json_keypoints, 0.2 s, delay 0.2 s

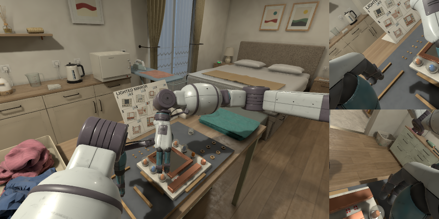R 623 90 116, -1 2 -100, -64 76 2, 50, tips 21 23 153, 34 93 154, 9 93 154. L 648 279 172, 0 0 -100, -94 34 0, 119, tips 21 12 152, 30 -128 154, 6 -128 154. Base. Camera 259 440 599, 65 -62 -44, -68 -73 2
{"right": {"points": [624.1, 87.3, 236.2, 645.2, 63.2, 115.3, 600.2, 116.6, 117.0], "thumb": [20.8, 22.6, 153.1], "index": [34.0, 92.5, 154.5], "middle": [9.0, 93.1, 154.0]}, "left": {"points": [647.9, 278.7, 291.7, 582.8, 302.1, 171.5, 713.7, 255.3, 171.9], "thumb": [21.4, 12.0, 152.3], "index": [29.7, -127.7, 154.2], "middle": [5.9, -128.4, 154.5]}, "base": [0.0, 0.0, 0.000]}

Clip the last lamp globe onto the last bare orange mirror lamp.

{"right": {"points": [658.4, -4.3, 239.6, 665.1, -35.6, 118.7, 651.2, 33.7, 120.6], "thumb": [20.9, 22.4, 153.1], "index": [34.0, 93.4, 154.4], "middle": [9.1, 94.1, 153.9]}, "left": {"points": [647.8, 277.3, 291.5, 582.7, 301.0, 171.4, 713.5, 254.3, 171.6], "thumb": [22.0, 11.6, 152.3], "index": [29.7, -127.7, 154.0]}, "base": [-0.1, -0.1, 0.000]}
